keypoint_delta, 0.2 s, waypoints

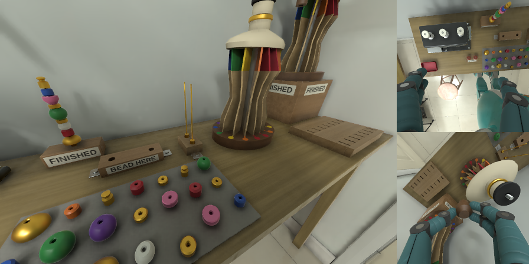R 236 -153 399, 0 99 15, -99 -2 14, 21, tips 0 -19 145, 12 20 146, -12 19 146. L -382 -155 31, 0 100 1, 95 0 33, 126, tips 0 75 145, 12 -74 147, -12 -74 147. Base. Head -19 27. Camera 972, 0 45 89, 100 0 0

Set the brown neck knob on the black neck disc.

R457476497481500506510500495t500530485i500475489m500477490 L500500500 B500500500 E500499
